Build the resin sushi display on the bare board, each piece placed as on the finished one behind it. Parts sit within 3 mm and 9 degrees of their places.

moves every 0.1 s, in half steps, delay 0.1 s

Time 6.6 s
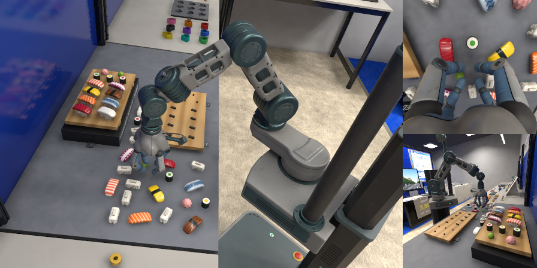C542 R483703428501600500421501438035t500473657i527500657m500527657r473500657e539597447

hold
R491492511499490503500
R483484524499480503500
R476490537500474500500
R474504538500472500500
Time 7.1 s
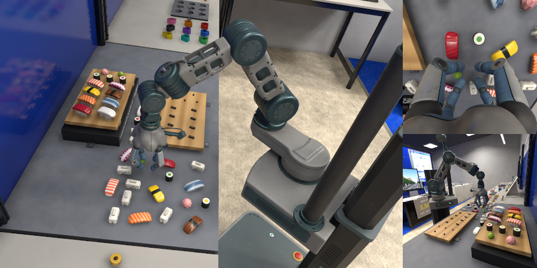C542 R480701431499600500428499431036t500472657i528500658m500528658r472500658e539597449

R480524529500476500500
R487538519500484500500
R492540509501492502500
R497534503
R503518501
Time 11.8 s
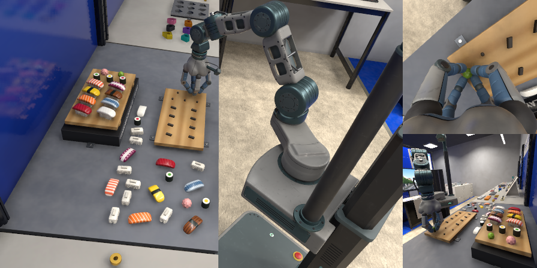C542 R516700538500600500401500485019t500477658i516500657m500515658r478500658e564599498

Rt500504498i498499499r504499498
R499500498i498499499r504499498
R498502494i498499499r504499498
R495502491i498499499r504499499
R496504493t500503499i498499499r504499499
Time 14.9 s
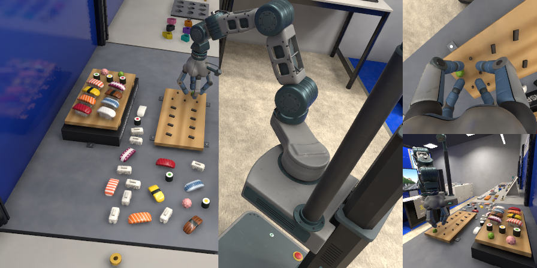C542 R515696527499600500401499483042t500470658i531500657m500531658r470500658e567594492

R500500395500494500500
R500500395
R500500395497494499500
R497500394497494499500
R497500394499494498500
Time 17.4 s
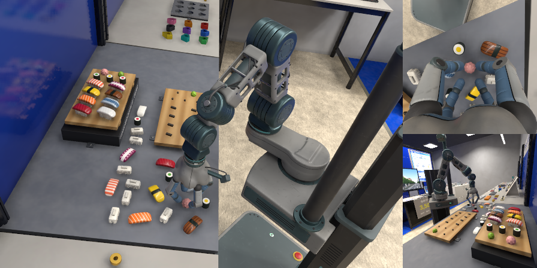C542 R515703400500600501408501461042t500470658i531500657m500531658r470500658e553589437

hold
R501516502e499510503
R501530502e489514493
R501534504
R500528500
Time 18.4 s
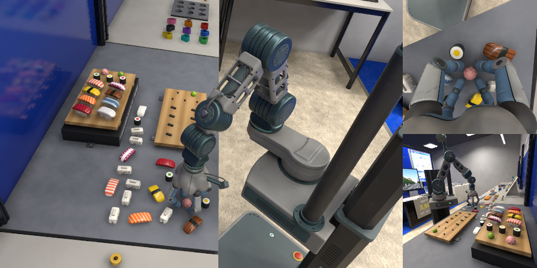C542 R515710401499600500408499461042t500470658i531500657m500531658r470500658e551592435

R499506498
R500504500t500505500m500495500r505500500
Rt500505500i495500500m500494500r505500500
R498504501t500505500i495500500m500495500r505500500
Rt500505500i495500500m500495500r505500500
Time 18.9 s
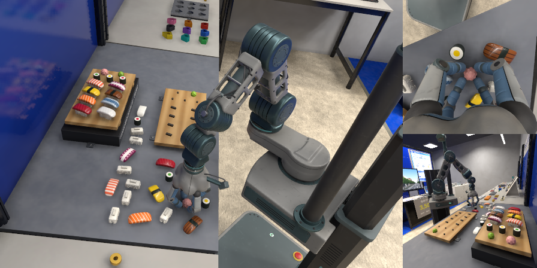C542 R515710401499600500408499461031t500475657i526500657m500525658r475500658e550592434

Rt500501500i495500500m500499500r505500500
Rt500502499i497500498m500496498r503500498
R500506500i496500498m500495498r504500498
R500502500t500503499
R500484500
R500464506
R497446530500498500500
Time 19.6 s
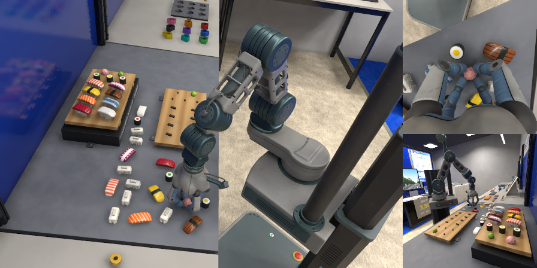C542 R514709401499600500408499461026t500478658i523500657m500523658r478500657e551591435

R495442556500496500500
R491452583500494500500
R490468600500492500500
R489484609501492497500
R487494609502492499500
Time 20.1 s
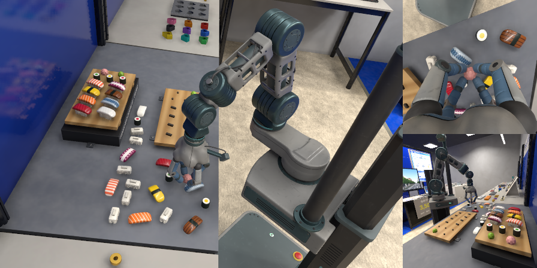C542 R513696417499600499410499456026t500478658i523500657m500523658r478500657e561586449

R486498607500492500500
R489500609500490500500
R489500611502490499500
R489500609502490499500
R489500609500490500500
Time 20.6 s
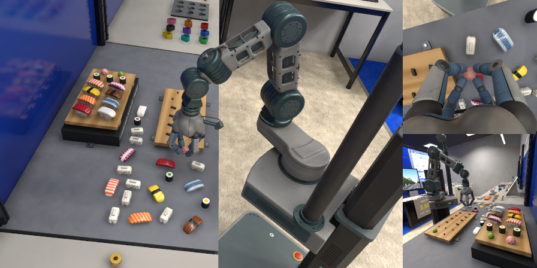C542 R509696447500600499414499449026t500478658i523500657m500523658r478500657e565586461

R489500609501490502500
R487500609503490501500
R486500607502490499500
R489500609500490500500
R489500609501490502500
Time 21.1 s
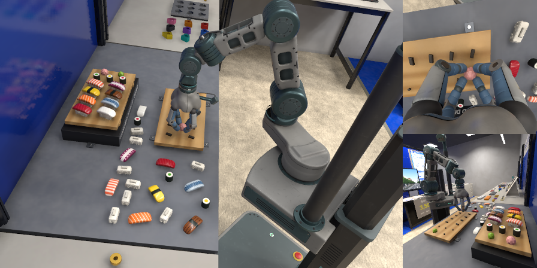C542 R506696476500600499419500441026t500478658i523500657m500523658r478500657e564588471

R489500609503490501500
R487500609502490499500
R487500609500492500500
R489500609501492502500
R489500609503492501500
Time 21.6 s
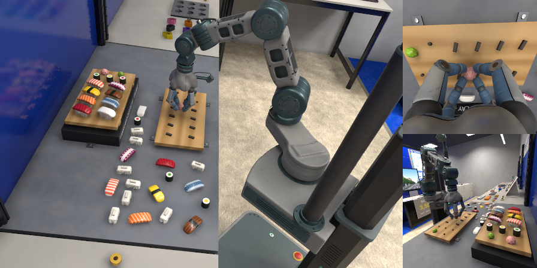C542 R503696506500600499425499434026t500478658i523500657m500523658r478500657e560593483

R488500607503492501500
R487504599503494501500
R490510585502496499500
R492518561500496500500
R495524537
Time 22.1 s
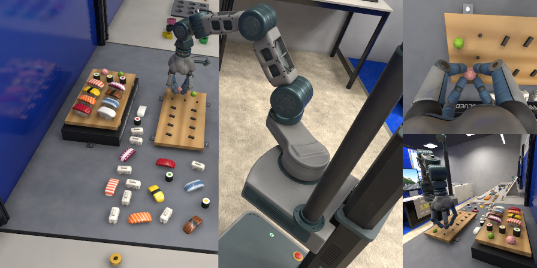C542 R500697533500600499429499429026t500478658i523500657m500523658r478500657e554602496

R499516517
R499506503503500501500
hold
hold
R500502500
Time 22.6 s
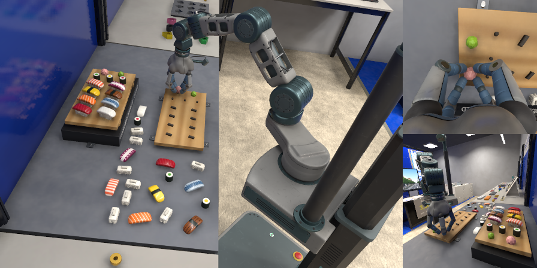C542 R499700538500600499430499428026t500478658i523500657m500523658r478500657e553606499

R497506499
R497510499
R500512500
R500512500
R500510500
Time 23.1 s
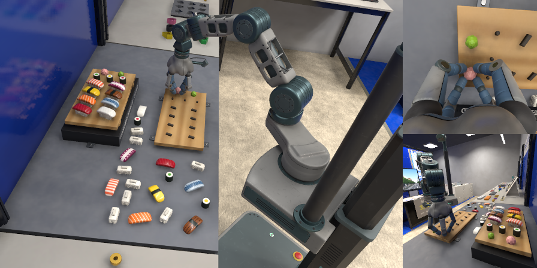C542 R499702538499600500430499428026t500478658i523500657m500523658r478500657e552606500

R500506500
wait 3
Rt500502499i497500499m500497499r502500499
Rt500501500i499500500m500499500r501500500
R500500500t500499500i501500500m500501500r499500500
Rt500496500i503500500m500504500r497500500
Rt500494500i505500500m500505500r495500500
Rt500485500i514500500m500514500r487500500
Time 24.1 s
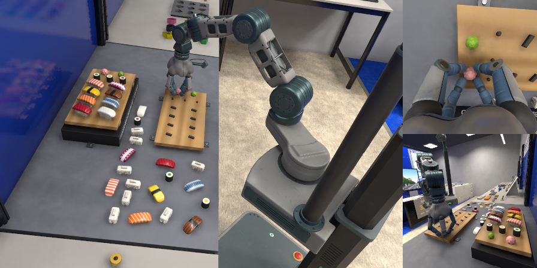C542 R499703538500600500430499428030t500476658i525500658m500525658r476500658e552607500

Rt500486500i511500500m500511500r489500500
Rt500487500
Rt500493499
Rt500497500
R499496498t500499499i499500499m500498499r501500499
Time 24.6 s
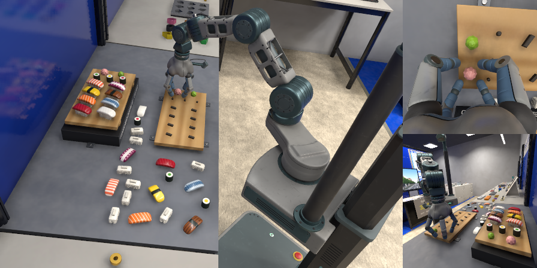C542 R499703538500600500430499428058t500459657i536500658m500536658r464500658e552607500

R500478494500498500500t500505499i494500498m500493498r506500498
R503460484500496500500t500509498i489500496m500489496r511500496
R512462452500486500500t500510498i488500496m500488496r512500496e529470474
R522476417500478500500t500498501i503500501m500504501r496500501
R526488399500470500500t500498502i509500503m500509503r491500503
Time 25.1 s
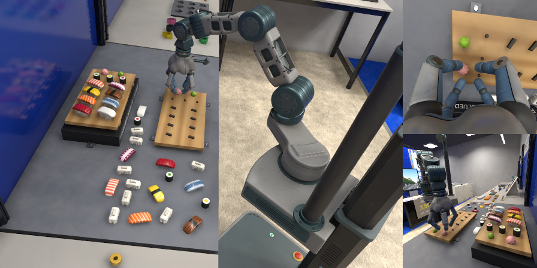C542 R501697531499600500436499423039t500467655i526500654m500526654r474500654e555603497

R525496393500466500500i510500503m500510503
R523500396499464498500
R525500400499462498500
R524500404499462498500
R523500407497462499500
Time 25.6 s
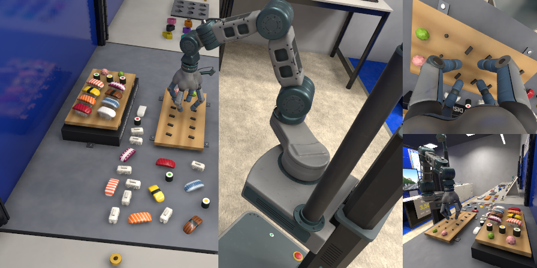C542 R507696503499600501464500407052t500464657i536500657m500535657r464500657e565593483

R523500407497462499500
R521500409500462500500
R521500409500462500500
R523500407497462499500
R524500404499464498500
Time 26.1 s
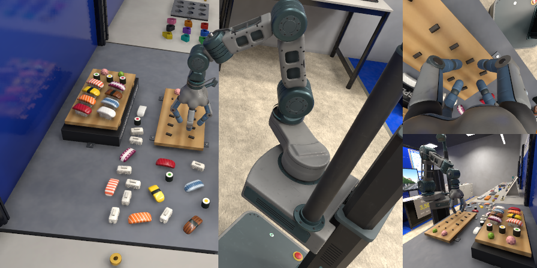C542 R513696478499600500499500400052t500464657i536500657m500536657r464500658e571588474

R523500402500464500500
R524502398500462500500
R524504398499464498500
R522512405497470499500
R520522418497474499500
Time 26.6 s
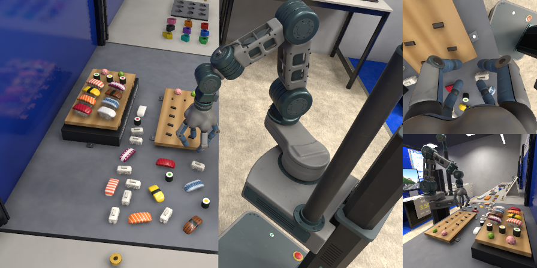C542 R520696451500600501532501405052t500464657i536500657m500536657r464500658e574585465

R515530441499482498500
R507532464500488500500
R503520484
R503506497498498501500
hold
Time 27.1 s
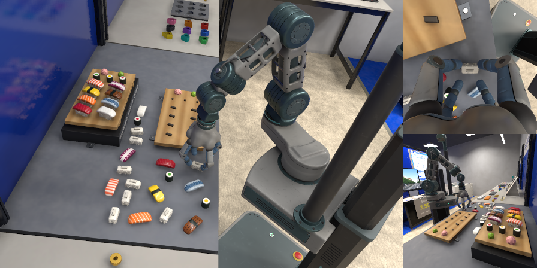C542 R523703440500600500544501410052t500464657i536500657m500536657r464500658e569586460

hold
hold
hold
R498514501
R498530501
R497532499
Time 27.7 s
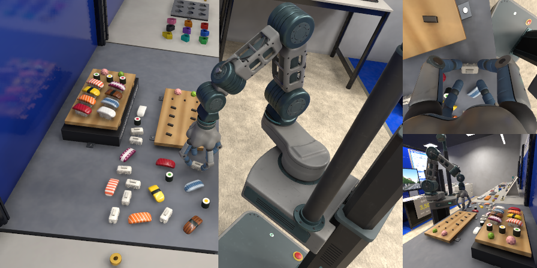C542 R523704440500600500544500410052t500464657i536500657m500536657r464500658e569586460

R500526500
R501514502
R500504500
hold
hold
R500502500t500505500i496500500m500495500r505500500
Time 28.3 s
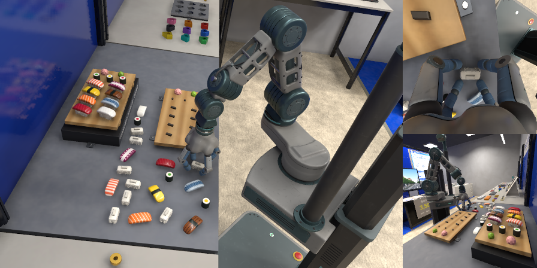C542 R522709440500600500544500410052t500464657i536500657m500536657r464500658e564588458

hold
Rt500505500i496500500m500495500r505500500
Rt500505500i496500500m500495500r505500500
Rt500505500i496500500m500495500r505500500
R500498500t500505500i496500500m500495500r505500500
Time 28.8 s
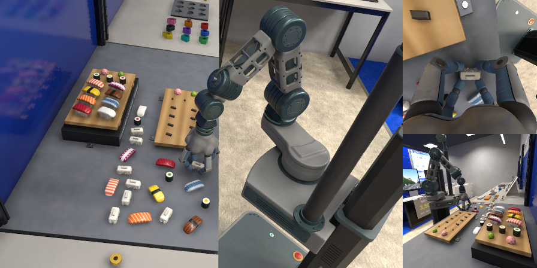C542 R522710440500600500544500410040t500471658i531500657m500530657r470500658e564588458

R500484500t500500499i496500500m500495500r501500500
R499468504t500502499i498500500m500497499r504500499
R499452523t500506498i494500498m500493497r509500497
R496446547t500509497i489500496m500489495r513500495
R494454573t500509497i488500495m500488495r513500495
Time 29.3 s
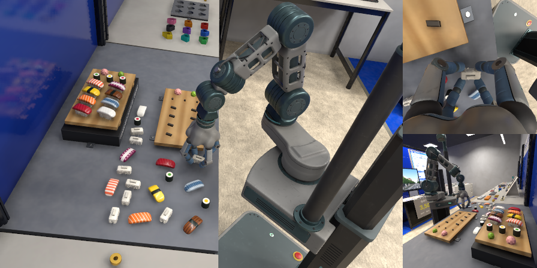C542 R522702443500600500544500410035t500473657i529500658m500527658r472500658e569586460

R493468588500502500500r512500494
R493482597
R493490601r512500495
R493496603
R491500602502502499500
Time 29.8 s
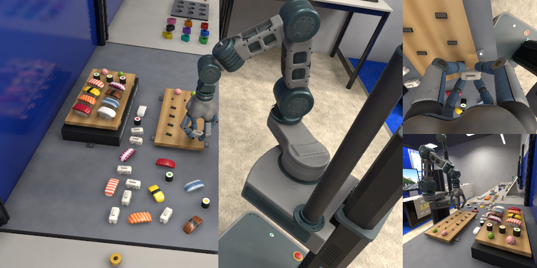C542 R520695468500600499543500410034t500473657i528500657m500526657r473500657e577585469

R493502601
R493500601
R493500601
R491500597e491518538
R493504588501502502500
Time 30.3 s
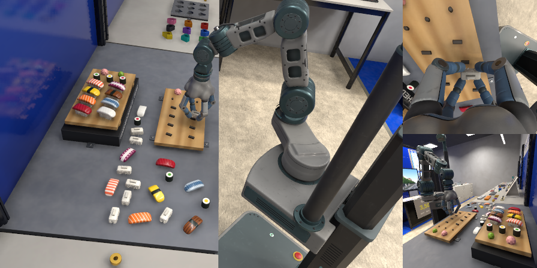C542 R518696495500600500542500409034t500473657i528500657m500526657r473500657e574588478

R495510577
R496518554
R495522531
R498514513
R499506504
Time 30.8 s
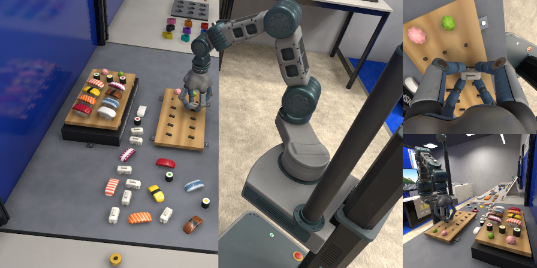C542 R517699511500600499542500409034t500473657i528500657m500526657r473500657e571592486

hold
hold
R501502497500502500500
R501506497500504500500
R499510498
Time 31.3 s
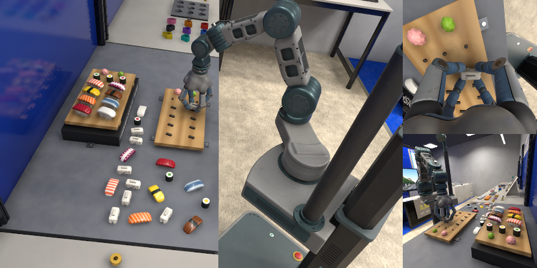C542 R517700511499600500541500409034t500473657i528500657m500526657r473500657e571593486

R500512500
R500512500
R500510500
R500506500
hold
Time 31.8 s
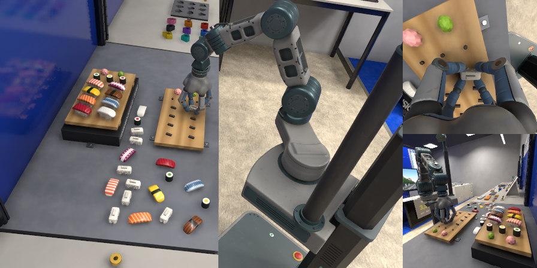C542 R517703511499600500540500408034t500473657i528500657m500526657r473500657e569594487

hold
Rt500504499i495500498m500495498r506500498
R500502500t500499500i500500501m500500501r499500500
Rt500498500i502500500m500502500r498500500
Rt500496500i504500500m500504500r496500500
R500502500t500492500i508500500m500508500r493500500
Rt500492500i509500500m500509500r492500500
Rt500495500i505500500m500506500r495500500
Rt500499500i501500500m500502500r498500500
R499486498
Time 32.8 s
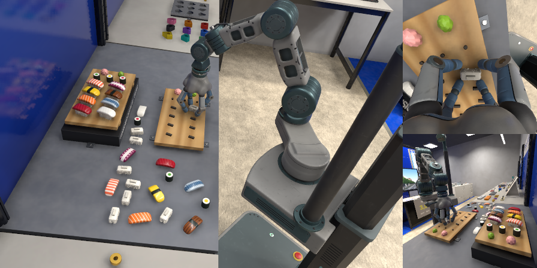C542 R517703511499600500540500408053t500464657i537500657m500536658r464500657e569594487

R499466496i498500500
R487456479500498500500i499500500
R468462452500494500500
R450474428499492498500
R442486418499490498500
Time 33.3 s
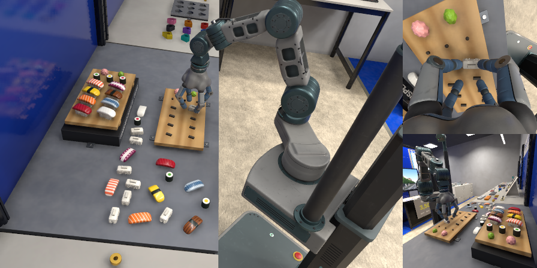C542 R514695506499600500542500409052t500464657i536500657m500536658r464500657e571591483

R441496414500488500500
R442500411500488500500
R442500411500488500500
R441500414500486500500
R441500414500486500500
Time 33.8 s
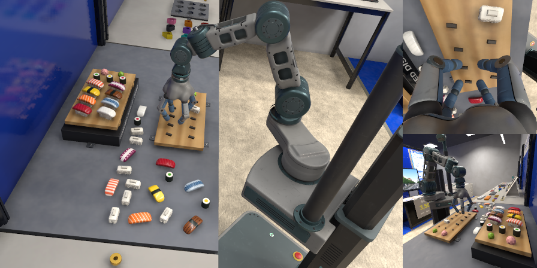C542 R498694483500600500551500414052t500464657i536500657m500536658r464500657e560592474

R441502414500486500500
R443502413500486500500
R443500413498486501500
R441500414498486501500
R441500414501486502500
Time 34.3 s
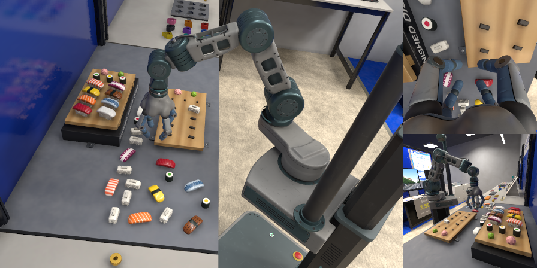C542 R482694459500600500562500422052t500464657i536500657m500536658r464500657e546595463

R441502414501488502500
R443506415500488500500
R447516420500490500500e450538455
R453526431501492502500e456540460
R466532448499494503500e462530468
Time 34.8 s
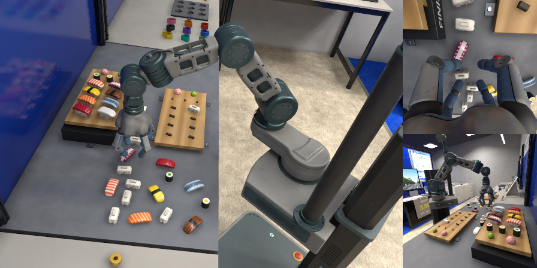C542 R467695436501600500571500429052t500464657i536500657m500536658r464500657e532603450

R477536467498494501500
R489530485
R496514495
hold
hold
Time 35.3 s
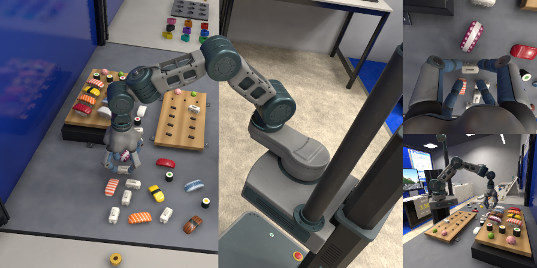C542 R461703428501600500573500432052t500464657i536500657m500536658r464500657e525609445

hold
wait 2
R501500502
hold
R501498502
hold
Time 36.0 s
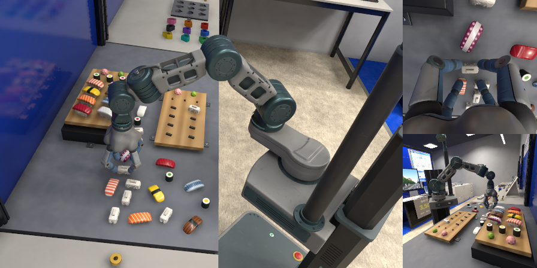C542 R461703428500600500573500432052t500464657i536500657m500536658r464500657e525608445

hold
R500516500t500501500i499500500m500498500r502500500
R500530500501500502500m500499500r501500500
R500532500
R500526500
